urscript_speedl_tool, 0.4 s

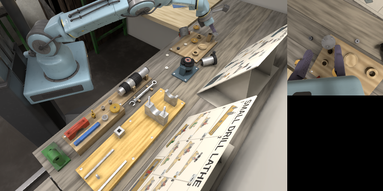R 352 536 860, 61 79 1, 1 1 -100, 53. Base. Camera 636, -2 78 62, 100 2 0

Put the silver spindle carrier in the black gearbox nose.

speedl(in_tool([0.002, -0.003, 0.006, 0.00, 0.00, 0.00]), a=5)
rq_move(68)
set_base([0.000, 0.000, 0.000])
